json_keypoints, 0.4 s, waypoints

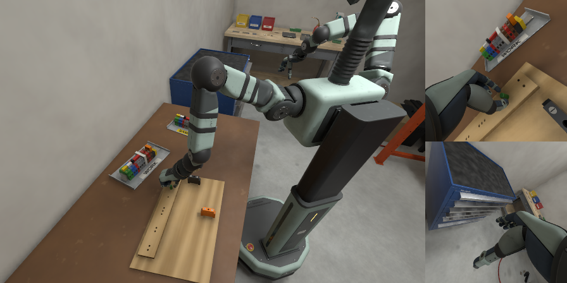R 460 -87 278, 0 0 -100, 100 0 0, 81, tips 13 -10 103, 18 89 104, 3 89 105, -11 90 102. L 41 609 48, 0 0 -100, -43 -90 0, 10, tips 13 -23 104, 13 -55 105, 6 -37 62, -8 -34 55. Base. Camera -441 608 718, 70 -24 -68, -27 -96 5
{"right": {"points": [460.7, -86.4, 397.7, 410.2, -86.6, 277.8, 510.8, -86.6, 277.6], "thumb": [12.5, -10.3, 103.3], "index": [17.8, 89.0, 104.3], "middle": [3.3, 89.5, 105.3], "ring": [-10.5, 89.9, 102.2]}, "left": {"points": [41.6, 608.5, 168.4, 34.5, 595.2, 48.4, 47.4, 622.6, 48.4], "thumb": [13.1, -22.8, 103.9], "index": [13.0, -54.8, 104.8], "middle": [5.6, -36.7, 61.6], "ring": [-8.2, -33.7, 54.8]}, "base": [0.0, 0.0, 0.000]}

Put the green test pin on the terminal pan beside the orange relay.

{"right": {"points": [460.3, -86.4, 397.9, 409.7, -86.7, 278.0, 510.3, -86.6, 277.8]}, "left": {"points": [41.4, 608.7, 163.0, 34.2, 595.3, 43.0, 47.3, 623.1, 43.1], "thumb": [12.9, -22.7, 104.6], "index": [13.0, -55.9, 105.2], "middle": [5.6, -36.6, 63.0], "ring": [-8.2, -33.7, 55.8]}}
